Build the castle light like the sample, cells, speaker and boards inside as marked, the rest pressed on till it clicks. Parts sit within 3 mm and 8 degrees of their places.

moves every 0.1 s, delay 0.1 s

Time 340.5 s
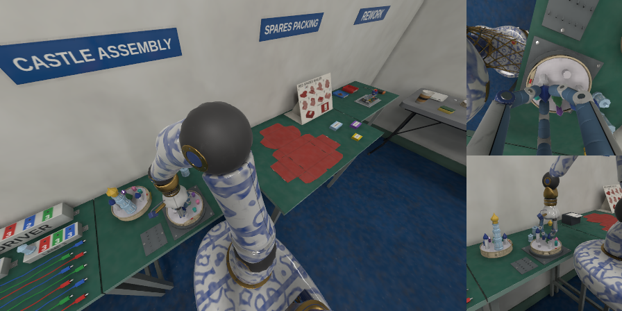C547 R446658320500600500458500591017t500485646i514509647m485509646e494536290

R500506500
R500506500
R500506500
R500504500
R501504500i494497497m507497497
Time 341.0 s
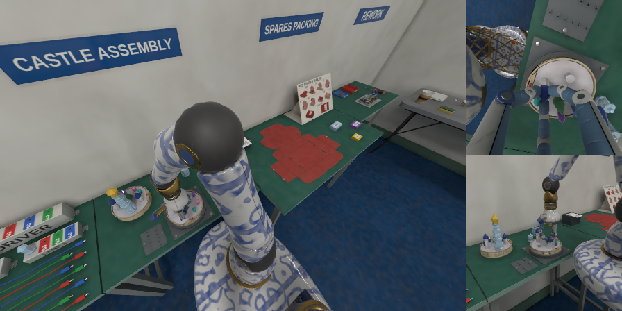C547 R446662320500600500458500591015t500486646i513508646m485508646e491537292

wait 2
R500504500t500503499i495498498m505498498
Rt500501500i498499500m502499500
Rt500499500i501500500m499500500
Rt500498500i501501500m499501500
Rt500498500i502501500m498501500
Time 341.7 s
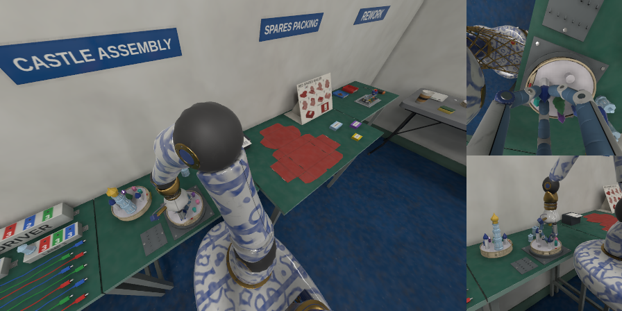C547 R446662320500600500458500591016t500485646i514508646m485508646e491537292

hold
R501501500t500499500
R501497500
R500493500
R500494500
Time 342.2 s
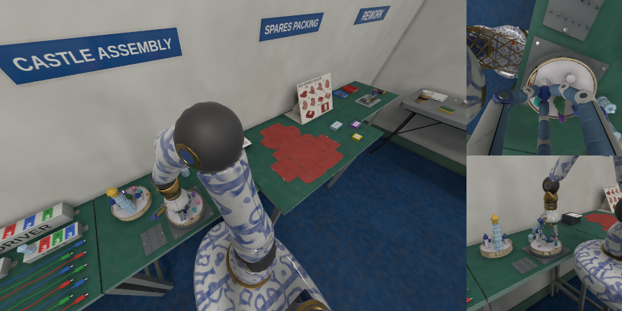C547 R446662320500600500458500591021t500483646i516509646m483510646e491537292

Rt500498500m501500500
hold
Ri501500501m501500501
Rt500502501i498499501
Rt500504501i496498501m503498501
Ri495497499m504498500
Rt500506500i494497499m505497500
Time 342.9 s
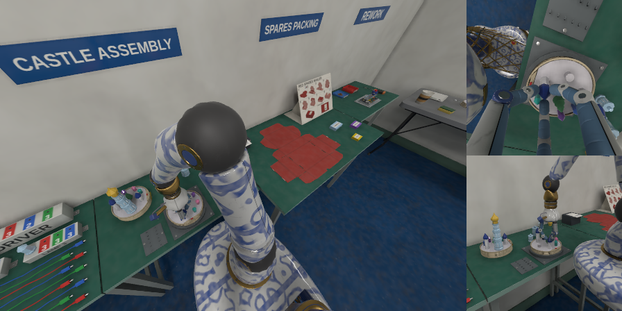C547 R446661320500600500458500591019t500483647i515509647m484509647e492537291

Rt500506500i495497500m505497500
Rt500506497i492495496m508496496
hold
R500503500m507496495
R500505500
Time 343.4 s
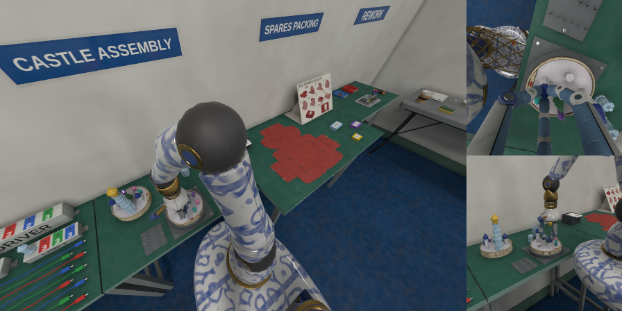C547 R446661320500600500458500591011t500487647i512506647m488507647e492537291

R500506500i493497496m506496497
R500507500
R500509500
R500511500
R501513499
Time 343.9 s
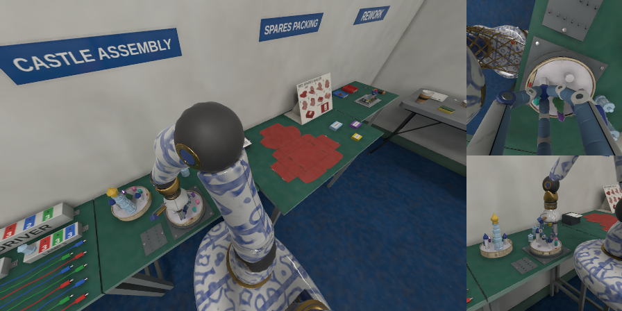C547 R446662320500600500458500591012t500487646i512506646m487508646e491537292

R501514499
R500514500
hold
hold
R500509499t500504499i494497498m505497498
R501504499t500501500i498499500m502499500
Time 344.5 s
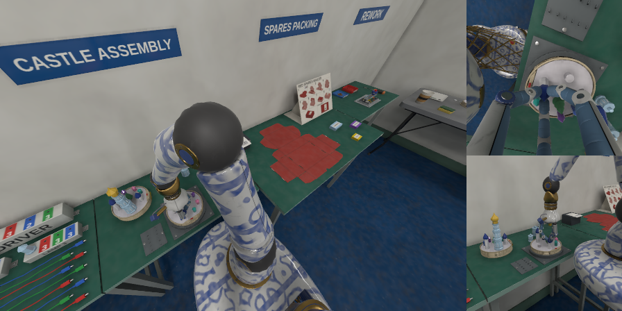C547 R446662320499600501458499591012t500487645i512506645m487508645e491537292

R501501500t500499500i501500500m499500500
R500500500t500498500i501500500m499500500
Rt500498500i502501500m498501500
Rt500497500i502501500m497501500
Rt500497500i503502500m497502500
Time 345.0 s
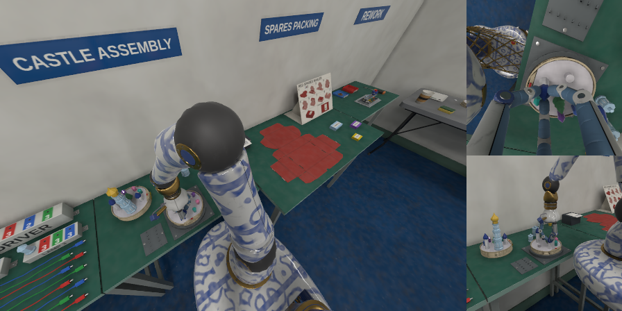C547 R446662320500600500458500591016t500485646i514507646m486509645e492537291

hold
R500498500t500497500i503502500m498501500
R500490500t500491501i507505501m493504501
R500481503t500486501i512507501m488507501
R497474516t500484501i514508501m486508501
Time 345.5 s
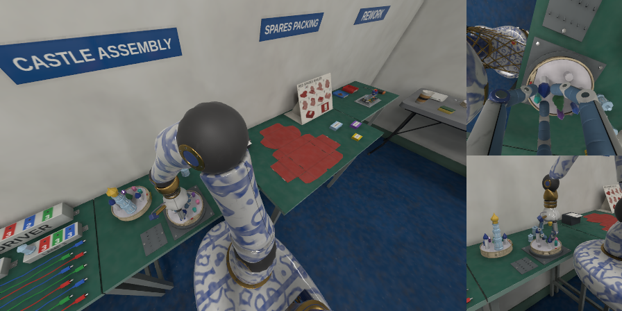C547 R446659320500600500458500591029t500477646i519511646m480512646e493537291

R492471531
R489477543t500494500i506504500
R488485551
R487493556
R487498556
